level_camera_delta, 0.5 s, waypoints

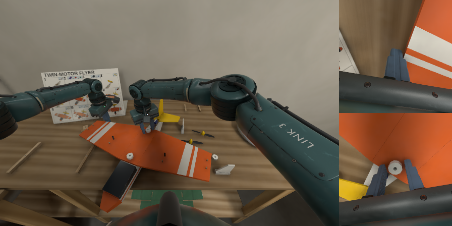R -104 404 392, 2 100 2, -86 3 -51, 34. L -338 428 476, 0 100 1, -15 1 -99, 0. Base. Head 0 38. Camera 492, 0 62 79, 100 0 0

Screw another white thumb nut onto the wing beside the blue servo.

R499500499498361498500 L500499500500500500501 B500500500
